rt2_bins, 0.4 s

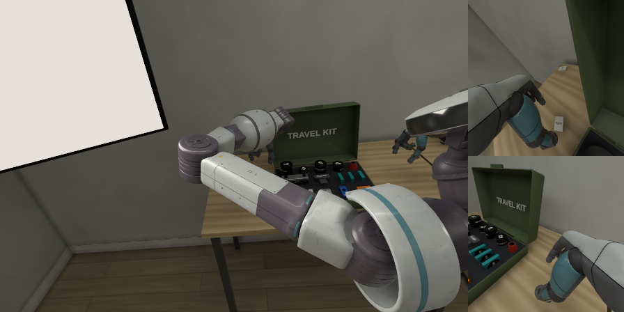R 655 -330 926, -4 44 -90, 99 13 1, 40, tips 22 16 153, 21 99 155, 9 54 93. L 805 285 953, 1 0 -100, -58 -81 -1, 47, tips 21 -12 153, 21 -104 155, 9 -54 93. Base. Camera -223 477 1601, 86 -6 -51, -15 -98 -14

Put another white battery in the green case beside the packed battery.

0 128 128 128 128 128 128 170 128 128 128 128 128 128 128 128 128 182 191 128 99 86 190 155 128 128 128 128 128 128 128 128 128 128 128 128
